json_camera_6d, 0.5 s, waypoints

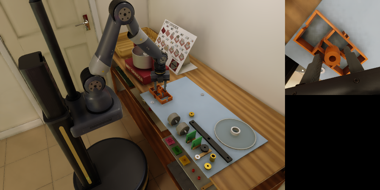R 113 -43 1229, 7 76 65, 100 -4 -6, 46. Base. Camera 841, -7 -76 -65
{"arm": {"position": [0.113, -0.043, 1.229], "rotation": [0.017, -0.650, 0.760, 0.997, -0.043, -0.059], "gripper": 0.046}, "base": [0.000, 0.000, 0.000]}

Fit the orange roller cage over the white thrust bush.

{"arm": {"position": [0.113, -0.043, 1.228], "rotation": [0.017, -0.649, 0.761, 0.997, -0.042, -0.058], "gripper": 0.000}, "base": [0.000, 0.000, 0.000]}
